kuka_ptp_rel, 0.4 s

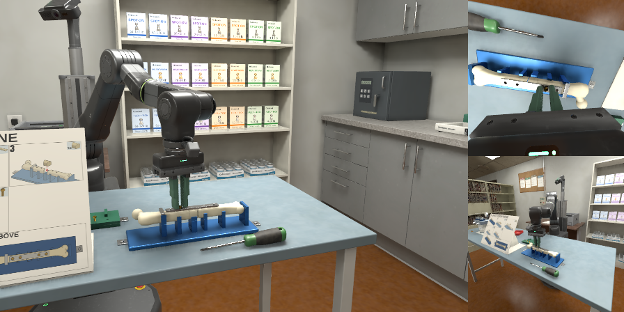R joints -25 56 41 0 83 -168, 707 229 933, 0 0 -100, 22 -97 0, 13. Torso joints 392. Base. Camera 1522 51 1227, -91 35 -21, 36 93 1

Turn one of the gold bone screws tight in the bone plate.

PTP_REL {A1 -0.02, A2 0.12, A3 -0.24, A4 -0.04, A5 0.20, A6 -0.08}
GRIP(0.0)
